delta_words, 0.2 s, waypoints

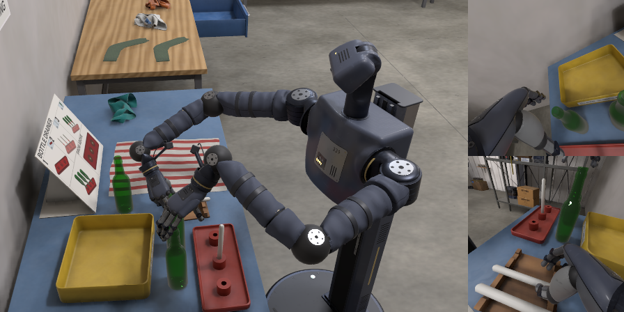R -179 1123 1277, 49 87 10, 19 0 -98, 34, tips 15 22 125, 23 71 125, 6 71 125, -10 41 65, -21 39 59. L -124 911 946, 0 100 0, 88 0 48, 96, tips 15 12 123, 21 -106 124, 4 -106 125, -13 -107 122, -28 -104 102. Base. Camera 1163, 1 58 81, 100 -2 0

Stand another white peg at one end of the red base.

R down 11 tipaway 0 open 1t500500500i500500500m500501500r500500500l500500500 L right 0
